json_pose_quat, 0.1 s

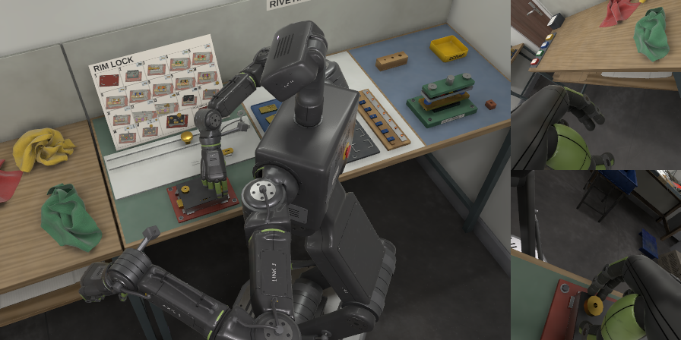R 296 -34 874, 1 -1 -100, -51 86 -1, 33, tips 15 23 124, 23 71 125, 6 71 125, -10 40 66, -21 39 59. L 300 484 1101, 0 -1 -100, -100 0 0, 36, tips 15 -21 125, 24 -72 126, 6 -72 126, -10 -40 66, -22 -39 60. Base. Camera -233 861 2169, 27 -59 -76, -92 -39 -2
{"right": {"position": [0.296, -0.034, 0.874], "rotation": [0.001, -0.267, 0.964, -0.007], "gripper": 0.033, "thumb": [0.015, 0.023, 0.124], "index": [0.023, 0.071, 0.125], "middle": [0.006, 0.071, 0.125], "ring": [-0.010, 0.040, 0.066], "little": [-0.021, 0.039, 0.059]}, "left": {"position": [0.300, 0.484, 1.101], "rotation": [0.001, 0.707, -0.708, 0.004], "gripper": 0.036, "thumb": [0.015, -0.021, 0.125], "index": [0.024, -0.072, 0.126], "middle": [0.006, -0.072, 0.126], "ring": [-0.010, -0.040, 0.066], "little": [-0.022, -0.039, 0.060]}, "base": [0.000, 0.000, 0.000]}

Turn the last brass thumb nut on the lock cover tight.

{"right": {"position": [0.297, -0.033, 0.874], "rotation": [-0.002, -0.489, 0.873, -0.008], "middle": [0.007, 0.071, 0.125]}, "left": {"position": [0.300, 0.485, 1.101], "rotation": [0.002, 0.707, -0.708, 0.004], "ring": [-0.010, -0.040, 0.065], "little": [-0.021, -0.039, 0.059]}}
